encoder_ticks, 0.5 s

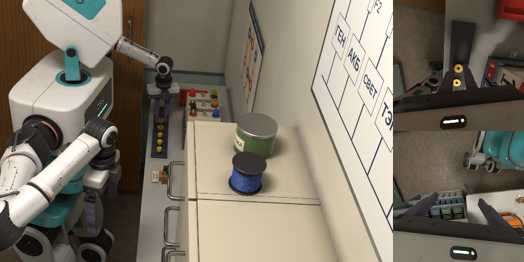R joints 114 74 -82 140 -62 104 -110, 261 -270 288, 0 0 -100, 0 100 0, 128. L joints 99 120 -120 114 77 -72 -63, 195 549 29, 0 0 -100, 87 49 0, 26. Torso joints 394. Base. Camera 626 -1148 1253, -13 80 -59, 97 22 9
3340,2891,1118,3636,1347,3235,792,128,3170,3411,682,3345,2919,1233,1330,26,394,0,0,2048

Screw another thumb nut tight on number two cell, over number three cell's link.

3339,2892,1117,3637,1345,3234,792,128,3198,3425,770,3377,2948,1123,1592,0,395,0,0,2048
